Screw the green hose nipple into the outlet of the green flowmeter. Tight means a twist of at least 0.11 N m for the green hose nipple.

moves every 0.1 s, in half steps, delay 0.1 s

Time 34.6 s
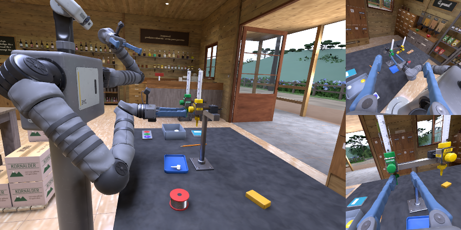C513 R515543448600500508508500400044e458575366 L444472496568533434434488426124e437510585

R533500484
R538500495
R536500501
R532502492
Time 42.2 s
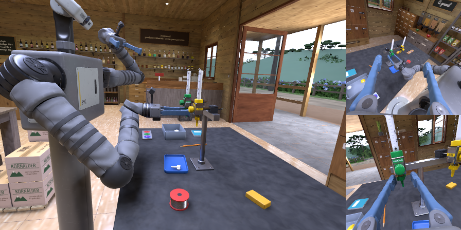C513 R519542455600501507507500400044e460574373 L444472496568533434434488426124e437510585

R492500490
R489500492
R487500492
R486500489
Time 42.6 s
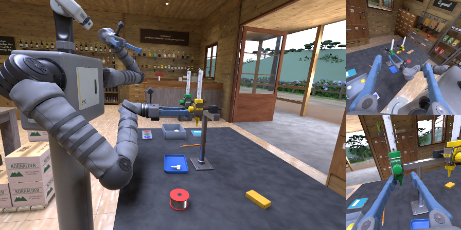C513 R518542454600501507507500400045e460574372 L444472496568533434434488426124e437510585

R486500487
R489500484
R493500480
R498500477498502498500
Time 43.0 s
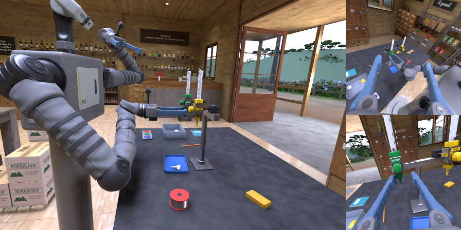C513 R515543453600501508508500400046e459575371 L444472497568533434434488426124e437510585

R502500476
R502500500500502500500
hold
R503500507
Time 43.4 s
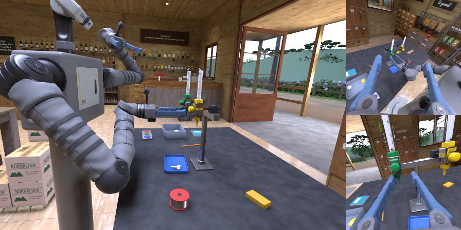C513 R514543452600500509509499400044e458575370 L444472496568533434434488426124e437510585

hold
hold
L500500500
R500498502500502498500
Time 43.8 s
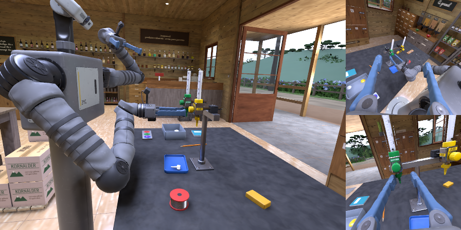C513 R514543453600501508508500400044e458576371 L444472496568533434434488426124e437510585

R499498508500504498500
R503498517
R511500526
R522500526
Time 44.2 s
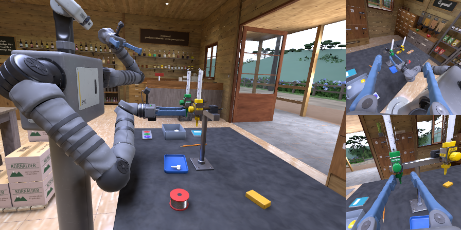C513 R514542454600500506506500400044e458576374 L444472496568533434434488426124e437510585

R531500518
R529498507
R520500500
R511500498500500500500
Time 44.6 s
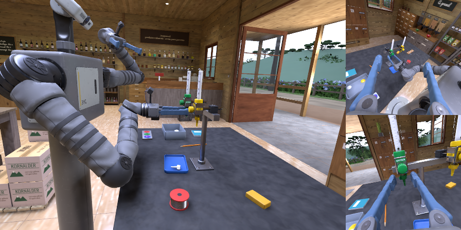C513 R519542457600500506506500400044e460574376 L444472496568533434434488426124e437510585

hold
R500500500
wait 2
R500500500
R500500498
